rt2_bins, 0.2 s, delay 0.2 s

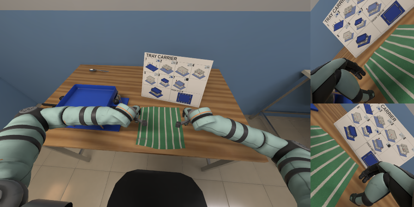R 433 -132 84, 1 0 -100, 100 -1 1, 38, tips 13 14 104, 18 65 105, 4 65 105. L 432 128 81, 0 0 -100, -100 0 0, 38, tips 13 -14 104, 18 -64 105, 3 -65 105. Base. Head 4 44. Camera 140 6 581, 62 5 -78, 7 -100 -1

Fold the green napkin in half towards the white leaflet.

0 129 133 110 127 127 128 134 128 128 128 128 128 128 128 128 128 127 126 109 128 128 128 134 128 128 128 128 128 128 128 128 128 128 128 128 128 128
